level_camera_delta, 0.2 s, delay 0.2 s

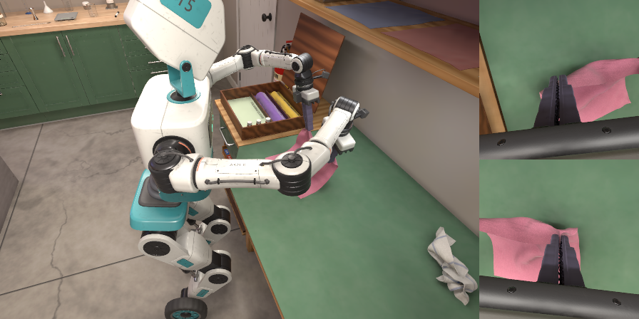R 321 687 792, 7 96 27, 30 23 -93, 3. L 276 672 969, 21 96 -16, 28 -22 -94, 3. Base. Camera 812, -1 66 75, 100 1 0

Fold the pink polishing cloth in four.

R482505493498496504503 L473507489499496504503 B500500500
